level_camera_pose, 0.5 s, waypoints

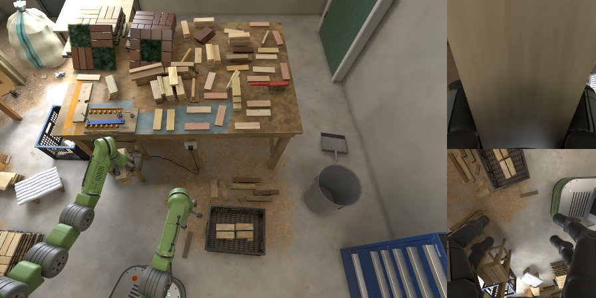R -156 1158 236, 0 100 0, -37 0 -93, 90, tips 18 -53 147, 18 53 147, -18 53 147, -18 -53 147. L -501 1192 481, 0 100 0, -97 0 -24, 43, tips 18 29 145, 18 -30 146, -18 -31 146, -18 29 146. Base. Camera 2091, 1 89 45, 100 -2 0
R461790309500600500463500407090t500500500i500500500m500500500r500500500 L375798370500600500403500476043t500500500i500500500m500500500r500500500 B500500500

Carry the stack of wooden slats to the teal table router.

Ri500501500m500501500r500499500 L375798370500600500403500476029t501472488i501537486m501539484r501465486 B504508499
